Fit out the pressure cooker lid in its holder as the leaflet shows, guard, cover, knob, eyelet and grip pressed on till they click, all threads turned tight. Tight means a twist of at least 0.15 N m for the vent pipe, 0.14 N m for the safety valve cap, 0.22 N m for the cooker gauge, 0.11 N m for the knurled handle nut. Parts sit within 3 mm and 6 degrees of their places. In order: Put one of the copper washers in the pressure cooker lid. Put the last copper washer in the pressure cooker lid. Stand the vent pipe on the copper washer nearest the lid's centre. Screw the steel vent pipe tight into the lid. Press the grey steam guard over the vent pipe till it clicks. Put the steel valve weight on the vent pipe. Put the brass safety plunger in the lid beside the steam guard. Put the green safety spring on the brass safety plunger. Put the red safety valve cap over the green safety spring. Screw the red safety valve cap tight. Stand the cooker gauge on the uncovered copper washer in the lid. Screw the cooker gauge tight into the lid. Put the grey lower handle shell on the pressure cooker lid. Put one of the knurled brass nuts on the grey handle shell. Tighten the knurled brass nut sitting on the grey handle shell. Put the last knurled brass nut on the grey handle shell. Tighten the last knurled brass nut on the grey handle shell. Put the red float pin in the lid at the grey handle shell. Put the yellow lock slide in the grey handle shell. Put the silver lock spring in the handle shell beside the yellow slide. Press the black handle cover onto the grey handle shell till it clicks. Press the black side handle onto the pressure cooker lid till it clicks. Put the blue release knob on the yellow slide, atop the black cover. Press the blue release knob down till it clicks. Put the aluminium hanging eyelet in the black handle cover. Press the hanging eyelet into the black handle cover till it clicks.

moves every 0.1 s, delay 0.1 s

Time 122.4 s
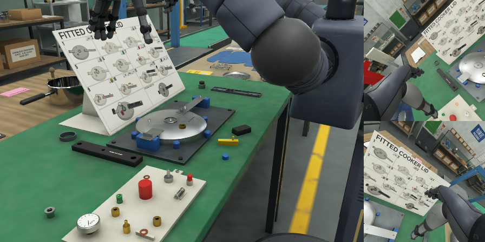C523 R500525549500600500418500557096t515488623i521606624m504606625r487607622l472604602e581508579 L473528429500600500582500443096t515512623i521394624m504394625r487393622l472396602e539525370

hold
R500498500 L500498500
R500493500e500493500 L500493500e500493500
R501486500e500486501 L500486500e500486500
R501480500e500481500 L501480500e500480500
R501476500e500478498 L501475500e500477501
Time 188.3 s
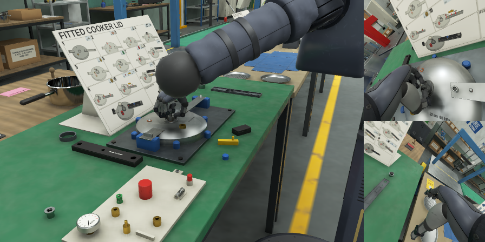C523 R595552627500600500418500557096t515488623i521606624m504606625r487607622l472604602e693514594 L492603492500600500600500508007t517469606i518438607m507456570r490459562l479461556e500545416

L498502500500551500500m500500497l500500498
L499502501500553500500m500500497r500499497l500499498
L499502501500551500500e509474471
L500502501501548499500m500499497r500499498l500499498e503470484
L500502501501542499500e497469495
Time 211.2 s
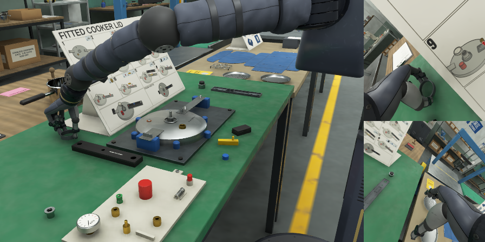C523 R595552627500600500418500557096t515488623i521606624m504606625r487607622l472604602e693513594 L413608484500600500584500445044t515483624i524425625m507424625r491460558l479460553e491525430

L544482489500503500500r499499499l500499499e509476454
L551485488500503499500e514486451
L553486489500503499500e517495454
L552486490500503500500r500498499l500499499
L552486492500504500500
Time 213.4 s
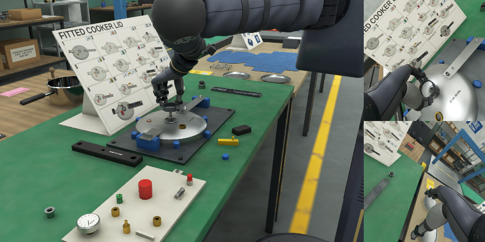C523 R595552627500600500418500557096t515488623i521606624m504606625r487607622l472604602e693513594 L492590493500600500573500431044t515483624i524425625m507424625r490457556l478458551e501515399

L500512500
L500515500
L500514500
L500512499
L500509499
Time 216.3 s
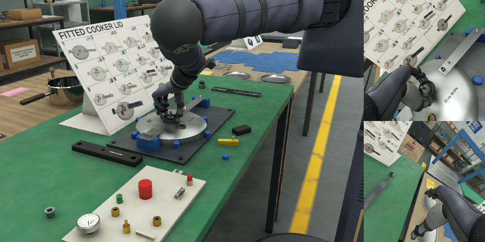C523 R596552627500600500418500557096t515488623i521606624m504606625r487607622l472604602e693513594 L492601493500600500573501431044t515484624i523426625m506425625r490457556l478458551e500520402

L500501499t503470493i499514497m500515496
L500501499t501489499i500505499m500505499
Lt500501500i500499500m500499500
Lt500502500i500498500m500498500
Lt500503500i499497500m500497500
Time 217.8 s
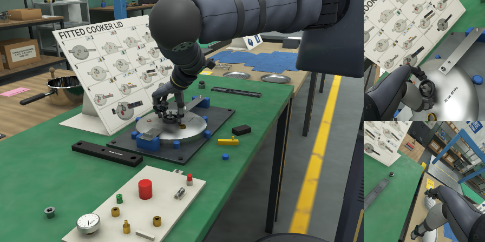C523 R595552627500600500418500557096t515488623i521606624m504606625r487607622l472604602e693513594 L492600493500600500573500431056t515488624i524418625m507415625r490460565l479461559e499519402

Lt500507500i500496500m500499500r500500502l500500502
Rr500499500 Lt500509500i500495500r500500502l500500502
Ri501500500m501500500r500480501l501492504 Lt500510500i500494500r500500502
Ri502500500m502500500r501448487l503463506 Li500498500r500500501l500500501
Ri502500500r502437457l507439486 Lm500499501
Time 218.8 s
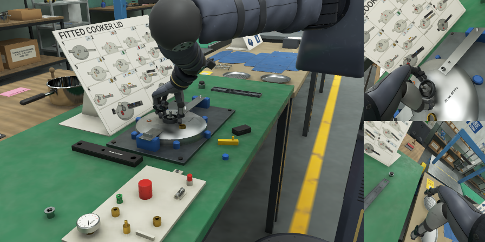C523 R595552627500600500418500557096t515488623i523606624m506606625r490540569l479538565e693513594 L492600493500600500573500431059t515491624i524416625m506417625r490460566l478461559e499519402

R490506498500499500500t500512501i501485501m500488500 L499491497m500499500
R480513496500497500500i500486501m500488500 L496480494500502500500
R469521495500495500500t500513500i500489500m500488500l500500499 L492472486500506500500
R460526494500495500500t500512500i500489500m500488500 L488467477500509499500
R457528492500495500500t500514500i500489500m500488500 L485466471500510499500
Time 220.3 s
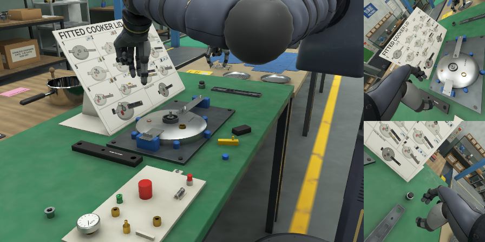C523 R538589616501600500405501532045t515517624i524576625m506577625r490541566l479539560e639523616 L474556456500600500535500406059t515490624i524417625m506416625r490460566l478461559e529518371

R470521496501496501500e469512497 L495494489500504500500
R479517497501497501500e477508497 L497497494
R487513499e486508497 L499499498499501500500
R495507500
R499502500500500500500
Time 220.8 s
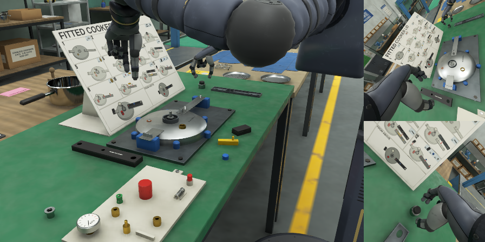C523 R523601613500600500403500526046t515516624i524577625m506578625r490540566l478539560e624529614 L471552450500600500529500404059t515490624i524417625m506416625r490460566l478461559e530518371

hold
hold
R500507500
R501514499
R501516499
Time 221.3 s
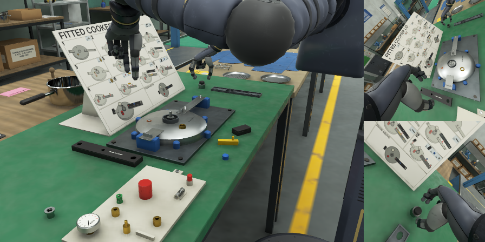C523 R523601613500600500403500526046t515516624i524577625m506578625r490540566l478539560e623530614 L472552451500600500529500404059t515490624i524417625m506416625r490460566l478461559e530518371

R501515500
R500512500
R500508500
R500504499
hold
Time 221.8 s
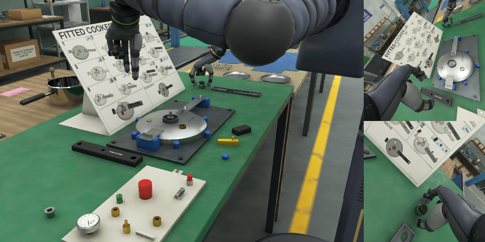C523 R523610613500600500403500526046t515516624i524577625m506578625r490540566l478539560e622533613 L472552451500600500529500404059t515490624i524417625m506416625r490460566l478461559e530518371

hold
Rt500504500i500496500m500496500
Rt500505500i500495500m500495500
Rt500505500i500495500m500495500
Rt500504500i500495500m500495500
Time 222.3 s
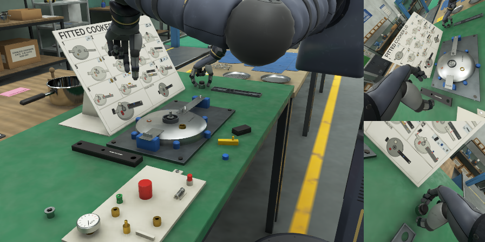C523 R523610613500600500403500526041t515519624i524574625m506575625r490540566l478539560e622533613 L472552451500600500529500404059t515490624i524417625m506416625r490460566l478461559e530518371

Rt500504500i500495500m500495500
Ri500495500m500495500
Rt500504500i500495500m500495500
Rt500504500i500495500m500495500
Rt500499500i500499500m500495500
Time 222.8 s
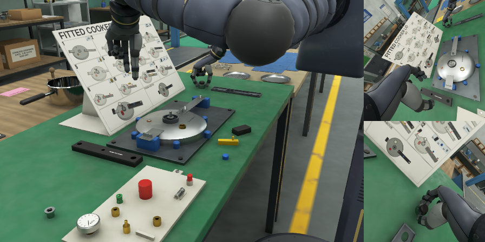C523 R523610613500600500403500526028t515524624i524567626m506567625r490540566l478539560e622533613 L472552451500600500529500404059t515490624i524417625m506416625r490460566l478461559e530518371

Rt500503499i500497499m500499499
Rt501511497i499495498m500497498r500500498l501500498
Rt501518496i499492498m500495497r500500497
Rt501518496m500493498l501500497
Ri499491498r500500497
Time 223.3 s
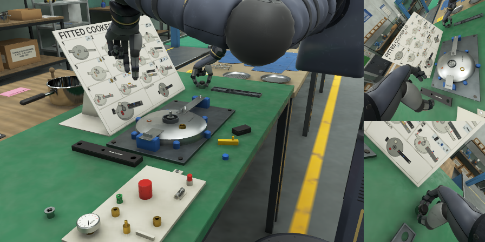C523 R523610613500600500403500526025t515526624i524565625m506565625r490540564l479539558e622533613 L472552451500600500529500404059t515490624i524417625m506416625r490460566l478461559e530518371

Rm500492497r500500497l501500497
Rt502516496r500500497
Rm499492497r500500497l500500498
R500498499r500500497l500500498
R499491495500499500500
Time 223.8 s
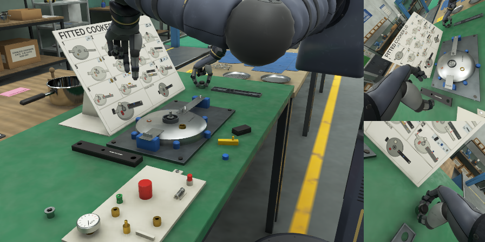C523 R523610613500600500403500526024t515526624i524565626m506565625r491540560l479539554e622533613 L472552451500600500529500404059t515490624i524417625m506416625r490460566l478461559e530518371

R497483488500498500500r499501498l500501498
R492482473500497500500
R488485459500495500500
R486488453500494500500r500501499l500501499
R486490452500494500500
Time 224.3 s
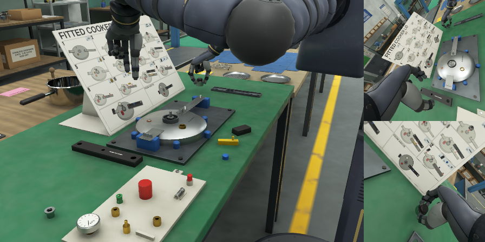C523 R520602599500600500402500519024t515526624i524565626m506565625r490541557l479540552e620532613 L472552451500600500529500404059t515490624i524417625m506416625r490460566l478461559e530518371

R487491451500494500500
R487490451500494500500r500501499l500501499
R486490451500494500500
R486491451500494500500
R487491451499493500500
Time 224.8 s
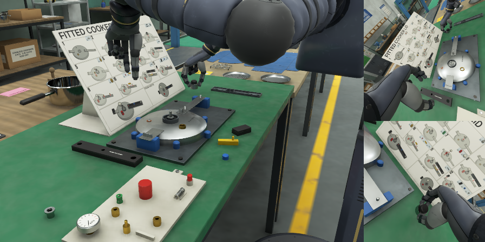C523 R512597571500600500400500508024t515526624i524565626m506565625r490542556l478542551e608533609 L472552451500600500529500404059t515490624i524417625m506416625r490460566l478461559e530518371

R487491452499493500500
R486491452500494500500
R486490451500494500500
R487490451500494500500
R487490451500494500500
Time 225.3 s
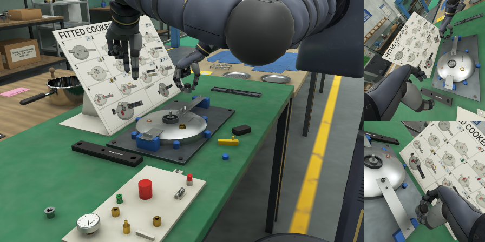C523 R505592544500600500400500495024t515526624i524565626m506565625r490542556l478542551e591534600 L471552451500600500529500404059t515490624i524417625m506416625r490460566l478461559e530518371

R486490451500494501500
R486491452500494501500
R487491452500494500500t503517495i498490497r500501500
R487490451500494500500
R487490452500494500500
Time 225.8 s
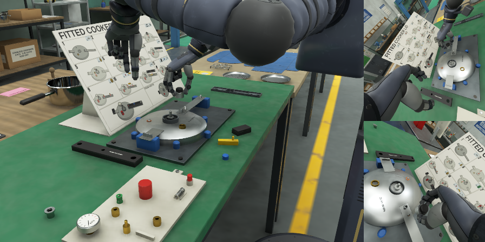C523 R498588516500600500401500484024t515526624i524565626m506565625r490543556l478542551e575533585 L471552451500600500529500404059t515490624i524417625m506416625r490460566l478461559e530518371

R487491454499494500500
R489495459499495501500
R491500466500496501500
R495508479500497500500
R498512491
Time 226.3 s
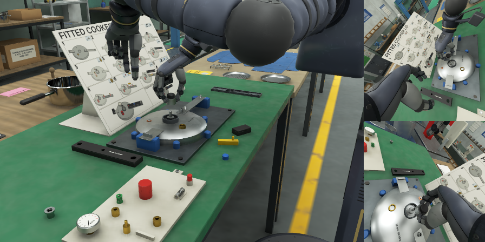C523 R493585495500600500403500475024t516526624i524565626m506565625r490543556l478542551e563531568 L471552450500600500529500404059t515490624i524417625m506416625r490460566l478461559e530518371

R500508498
hold
hold
hold
R500500500
R500501501
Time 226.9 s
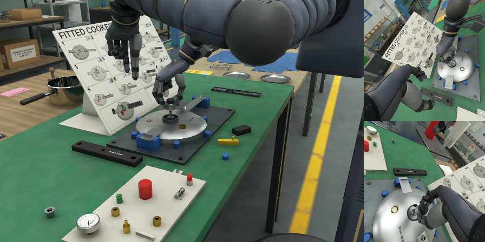C523 R492589493500600500403500474024t516526624i524565626m506565625r490543556l478542551e563533565 L471552451500600500529500404059t515490624i524417625m506416625r490460566l478461559e530518371

R500503501t501516496e502506500
R500505501e503511499
R500506500e503513498
R500505500e503512498
R501503500
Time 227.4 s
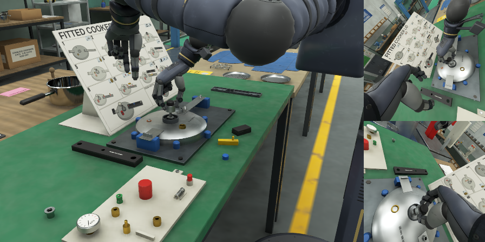C523 R492591493500600500403500474024t515526624i524565626m506565625r490543556l478542551e564537565 L472552451500600500529500404059t515490624i524417625m506416625r490460566l478461559e530518371

hold
hold
hold
R500502500
R500505500
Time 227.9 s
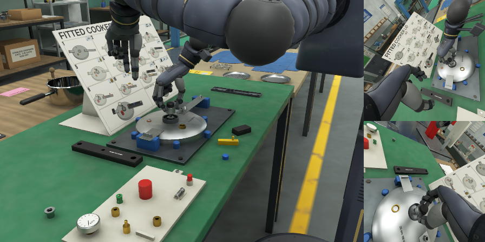C523 R492592493500600500403500474024t515526624i524565626m506565625r490543556l478542551e564539565 L471552451500600500529500404059t515490624i524417625m506416625r490460566l478461559e530518371

R500506500
R500504500
R500502500
hold
hold
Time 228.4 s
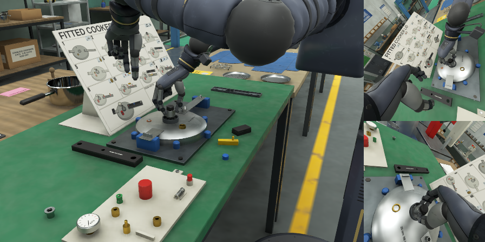C523 R492594493500600500403500474024t515526624i524565625m506565625r490543556l478542551e564540564 L471552451500600500529500404059t515490624i524417625m506416625r490460566l478461559e530518371

Rt501513497i499493498m500495498
Rt500504499i500498499m500498499
Rt500499500i500501500m500501500
Rt500498500i500502500m500502500
R501500500t500497500i500503500m500503500
Rt500496500i500504500m500504500
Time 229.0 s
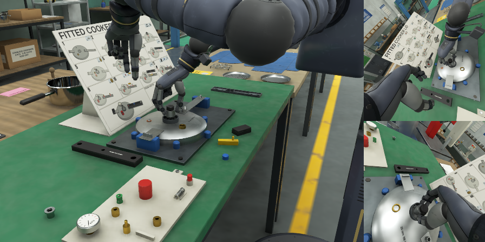C523 R492594493500600500403500474028t515524624i524567626m506566625r490543556l478542551e564540564 L471552451500600500529500404059t515490624i524417625m506416625r490460566l478461559e530518371

Rt500495500i500507500m500507500r500498503l500498504
Rt500497500r500498506l500499503
Rt500499500r500499504l501498506
Rr500500502l501500503
Rr500500502l500500503
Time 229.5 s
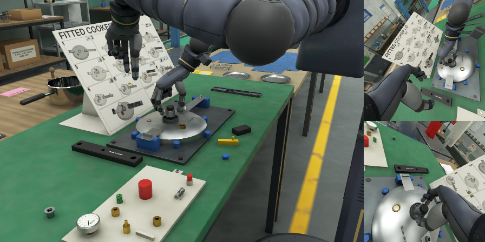C523 R492594493500600500403500474040t515519624i524574625m506574625r490541561l478540555e564540564 L471552451500600500529500404059t515490624i524417625m506416625r490460566l478461559e530518371

Rl500500502
Rr500500502
Rr500500502
Rl500500501
R500498501r500500502 L500501499t500495500i500504500m500504500
R501488502 L501506490t500487500i500512500m500512500
R505478505500501500500r500499501l501499501 L501513479i500512500m500512500
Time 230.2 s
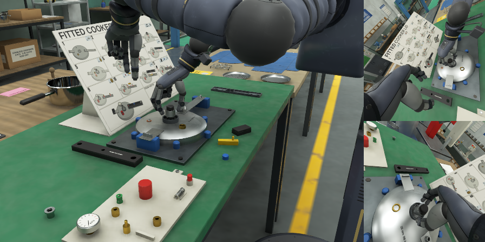C523 R492593493500600500403500474040t515519624i524574625m506574625r490541565l478540559e564540564 L471553450500600500528500404054t515488624i524419625m506418625r490460566l478461559e530518371

R514475516500503500500r500499501 L501519468t500489500i500512500m500512500
R524476528500505500500 L502524460t500497500i500502500m500502500
R529481537500507500500 L503527457t501486497i499507499m500507498r500499498l501500498
R532486541500508500500e525496537 L502527457t500497500i500502500m500502500r500500501l501500500e525513491
R533488541500508499500e528498536 L501527456t500490498i499507499m500507498r500500499l500500499e523513493
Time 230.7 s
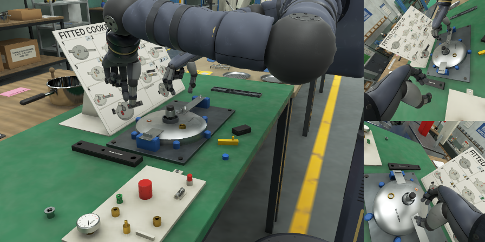C523 R503581507499600500402499483040t515519624i524575625m506574625r490540566l479539560e570534578 L473565430500600500529500404023t516471623i523433625m506432625r490459565l479461559e542523365

R532489540500507499500 L501528456t499504502i500499501m500499501r500500501l500500501e520511495
R532489540501507499500 L502528455t499504501
R533488541501508499500 L502527455
R533488541500508499500 L502528455
R533489541500507499500 L501527456
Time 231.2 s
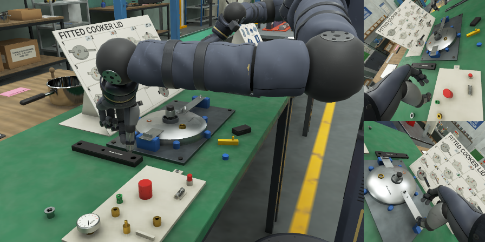C523 R519575527499600500400499496040t515519624i524575625m506574625r490540566l479539560e587531597 L474579407500600500529500404025t515473624i523433626m506433625r490460566l479461559e553529363

R533489541500507499500 L501527457
R532489541500508499500 L501527458e502507501
R532488541500508500500 L501524462e499508502
R533488540500508500500 L501520469
R532488540500508499500 L501517479
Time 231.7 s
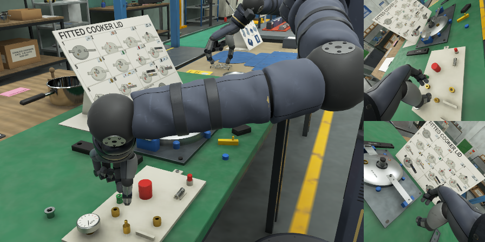C523 R538568552499600500401499512040t515519624i524575625m506574625r490540566l479539560e611526612 L475595382500600500529500404026t515474624i523433626m506433625r490460566l479461559e555532363

R532489541500507499500 L501513487
R532489541500507499500 L500507494
R533489540500508499500
R532488540500508500500
R532488540501507500500
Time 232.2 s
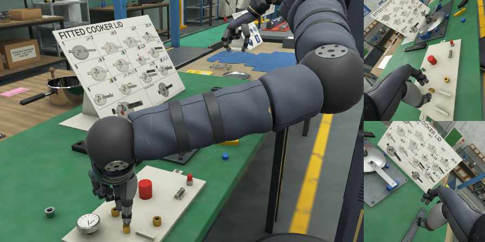C523 R555562575500600499404500527040t515519624i524575625m506574625r490540566l479539560e642520616 L475600377500600500528500404026t515474624i523433626m506433625r490460566l479461559e554534363

R532488540501507499500 L500500500
R532488540500508499500
R532488540500508500500
R532488540500507500500
R532489540500507500500
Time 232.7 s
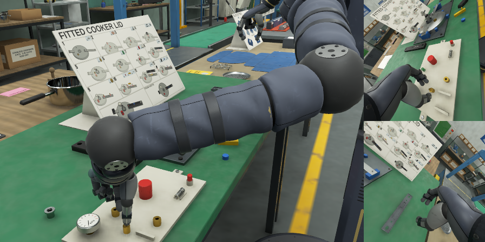C523 R573555598500600500409500540040t515519624i524575625m506574625r490540566l479539560e672515609 L475600377500600500529500404026t515474624i523433626m506433625r490460566l479461559e554534363

R532488540500508500500
R532488539500508499500
R531489538500507499500
R527494535500507500500
R523499529500506500500e513501489
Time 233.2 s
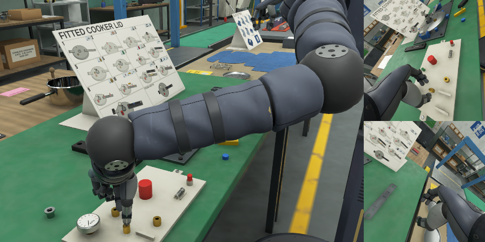C523 R590549620500600500415500553040t515519624i524575625m506574625r490540566l479539560e689511598 L475600377500600500529500404026t515474624i523433626m506433625r490460566l479461559e554534363

R514506518
R506511508500501500500
R502509503
R501503501501501500500
hold
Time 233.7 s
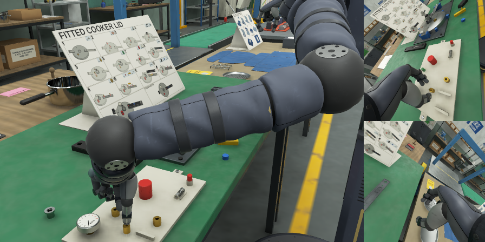C523 R595552627500600500418500557040t515519624i524575625m506574625r490540566l479539560e693511594 L475600377500600500529500404026t515474624i523433626m506433625r490460566l479461559e554534363

hold
L500507500
L500513501
L499515501
L499514500
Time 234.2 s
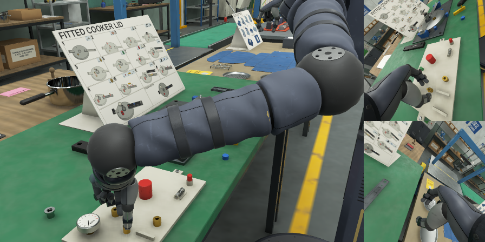C523 R595552627500600500418500557040t515519624i524575625m506574625r490540566l479539560e693511594 L475604377500600500528500404026t515474624i523433626m506433625r490460566l479461559e553534364

L500511499
R500500500 L500508500
hold
L500501500
Lt500495500i500506500m500504500
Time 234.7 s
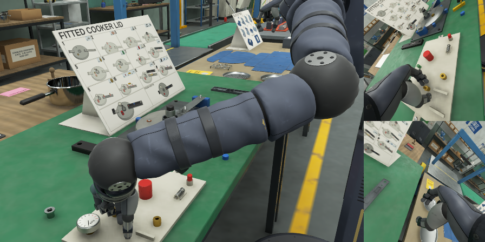C523 R595552627500600500418500557040t515519624i524575625m506574625r490540566l479539560e693511594 L475608377500600500529500404026t515474624i523433626m506433625r490460566l479461559e552536365

Lt500494500m500505500
Li500507500m500505500
Lt500495500i500507500m500505500
Lt500496500i500507500m500505500
Lt500496500i500507499m500505500
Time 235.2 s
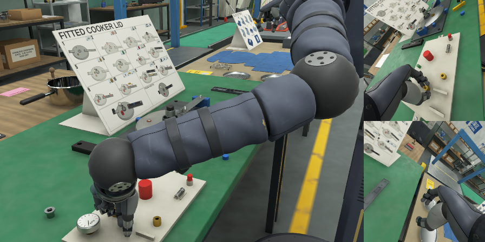C523 R595552627500600500418500557040t515519624i524575625m506574625r490540566l479539560e693511594 L475608377500600500529500404013t515468624i523441626m506438625r490460566l479461559e552536365

Lt501500500i500503499m500505500
Lt501500500m500506500
Lt501497499i500503499m500501499
Lt501491498i499504499m500501499r500500499l500500499
Lt500490498i499504499r500500497l500500497
